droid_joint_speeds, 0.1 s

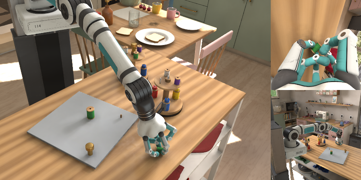R joints -10 84 33 15 45 27, 857 184 20, 28 24 -93, 87 -46 15, 23, tips 0 -17 147, 26 -8 108, 12 17 145, -11 17 145, 20 7 93. Torso joints 724. Base. Camera 1370 -234 754, -69 41 -59, 48 88 5

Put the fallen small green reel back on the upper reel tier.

[0.04, -0.44, 0.65, 0.07, -0.19, -0.13, 0.95, 0.000, 0.000, 0.000, 0.000, 0.000, 0.000, 0.000, 0.000, 0.000, 0.000, 0.000, 0.000, 0.000, 0.000, 0.000, 0.001, 0.000, 0.000, 0.00]
